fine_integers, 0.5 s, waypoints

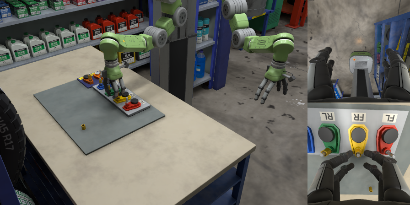R 202 -553 78, 0 0 -100, 98 18 0, 25, tips 18 -20 146, 18 21 146, -18 20 146, -18 -20 146. L 601 57 76, 0 0 -100, 0 -100 0, 126, tips 18 74 147, 18 -74 147, -18 -74 147, -18 74 147. Base. Camera 1335 -1005 826, -72 42 -55, 51 86 -1
20158,-55305,7791,-20113,-24108,1,2526,1833,-2043,14638,1842,2082,14607,-1842,2005,14634,-1842,-1996,14630,60078,5714,7592,-31399,-4,22,12610,1842,7401,14657,1842,-7409,14653,-1842,-7409,14653,-1842,7409,14653,0,0,0

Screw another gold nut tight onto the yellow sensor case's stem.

21546,-53837,7825,-2781,-31287,-18,2540,1833,-1979,14633,1842,2117,14608,-1842,2000,14618,-1842,-2033,14624,60089,5708,7613,-31413,3,11,12610,1842,7402,14657,1842,-7410,14652,-1843,-7410,14652,-1843,7409,14653,-1,11,0
